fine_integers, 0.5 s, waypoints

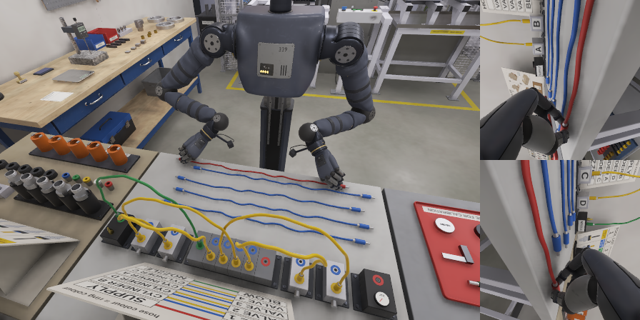R 327 -335 12, 3 -77 -64, 100 -1 5, 1, tips 13 35 124, 16 57 126, 7 44 67, -9 40 59, -21 39 53. L 339 287 12, 7 76 -64, -100 5 -6, 1, tips 14 -35 124, 17 -57 125, 7 -44 67, -9 -40 59, -21 -40 53. Base. Camera 940 94 674, -69 -20 -70, -24 97 -4
32684,-33457,1207,17135,16673,-7482,66,1334,3489,12414,1586,5723,12550,663,4387,6687,-937,3983,5858,-2086,3925,5334,33877,28745,1234,-16647,16962,7154,59,1374,-3481,12373,1656,-5696,12531,673,-4384,6694,-939,-3966,5858,-2099,-3959,5312,0,0,0

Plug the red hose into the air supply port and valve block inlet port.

34543,-32563,6119,17186,16549,-7487,0,1653,4683,12123,1841,4388,12094,670,4497,6255,-1039,4086,5701,-2083,4024,5169,35694,27801,5692,-16653,16995,7159,0,1658,-4561,12089,1791,-4574,12169,677,-4440,6305,-1041,-4066,5704,-2062,-3965,5247,-26,0,0
